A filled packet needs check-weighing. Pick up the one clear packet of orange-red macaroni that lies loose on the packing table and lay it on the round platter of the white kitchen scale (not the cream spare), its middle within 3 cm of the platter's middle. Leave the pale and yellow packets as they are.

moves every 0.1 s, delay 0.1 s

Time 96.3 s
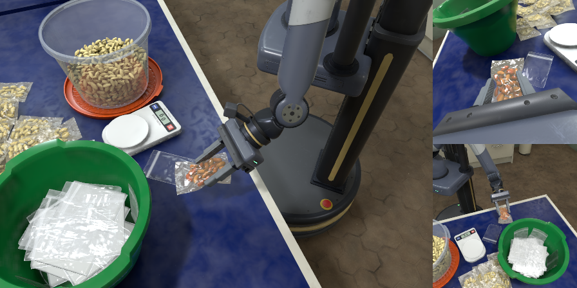C552 R489664358424559472465500594050e543552407

R465498542500508500500
R464499539500509500500
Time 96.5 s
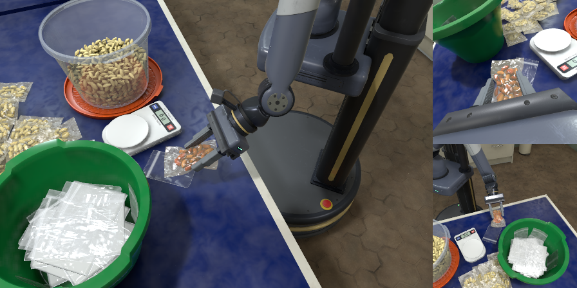C552 R481663367423559476471501596050e538550410

R461499537500509500500
R460501534501508499500
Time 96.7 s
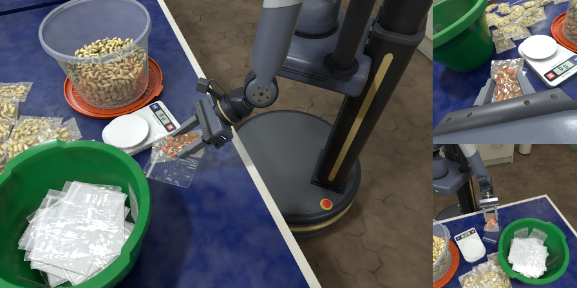C552 R473663376422559481477501597050e533550413

R458502532501508499500
R457505529500508500500
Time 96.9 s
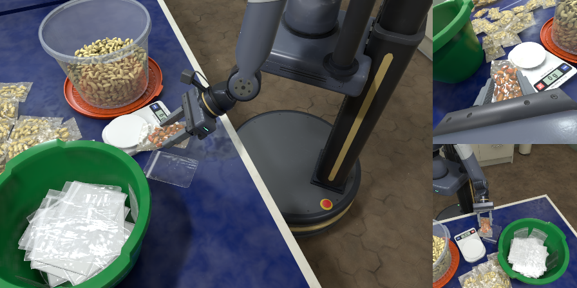C552 R464663383421560486483500599050e527550416

R457507526500508500500
R462509521500507500500
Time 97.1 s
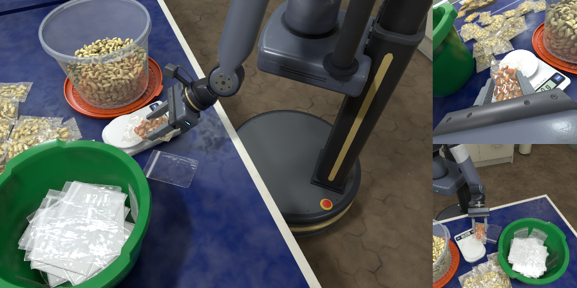C552 R455664389420560491489500599050e521551419

R468511516500506500500
R477513511
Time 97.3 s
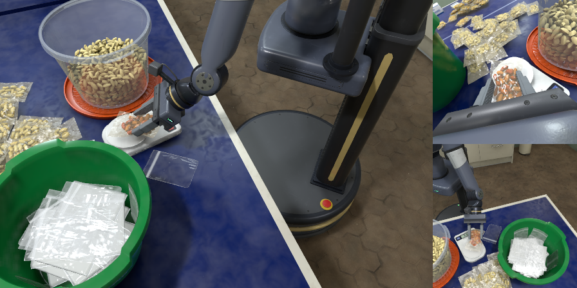C552 R446666394420560496495500600050e515554421

R485513506500501500500
R492511504
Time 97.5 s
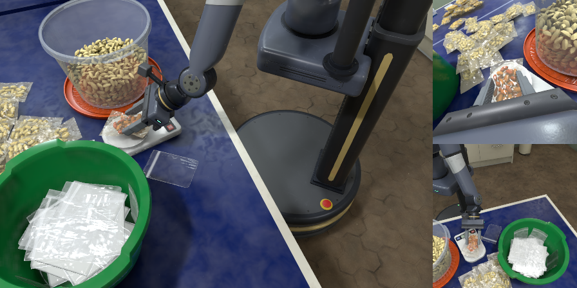C552 R440669396420560498497500600050e511557422

R498508501
hold
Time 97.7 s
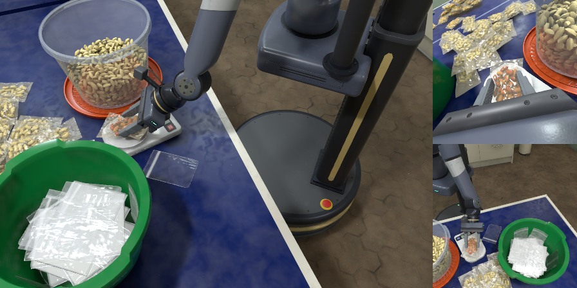C552 R438672397420561498498500600050e509560422

hold
hold
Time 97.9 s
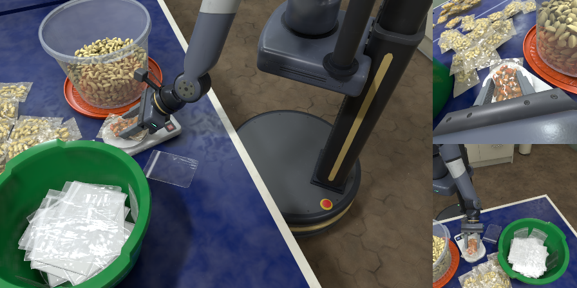C552 R438673397420560498498500600050e509560421

R500500501
hold
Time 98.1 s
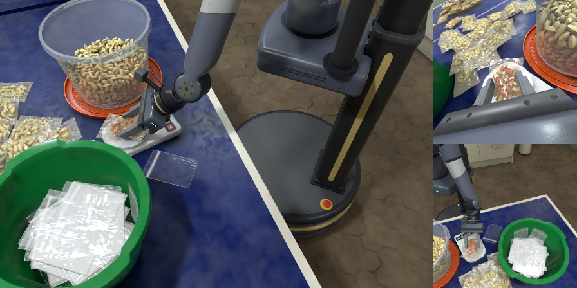C552 R438673397420560498498500600050e509560421

hold
hold
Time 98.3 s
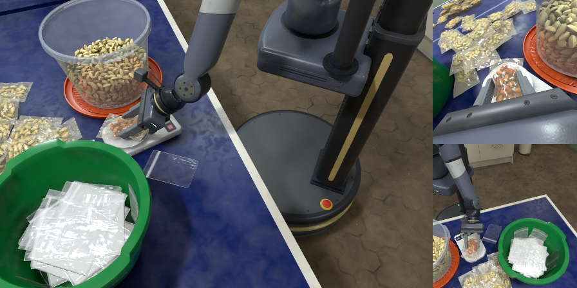C552 R438673397420560498498500600050e509561421

hold
hold
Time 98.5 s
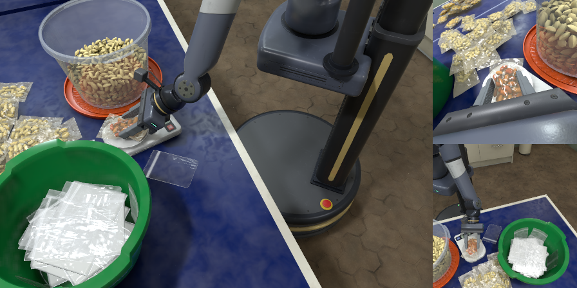C552 R438673397420560498498500600050e509561421

hold
hold
hold
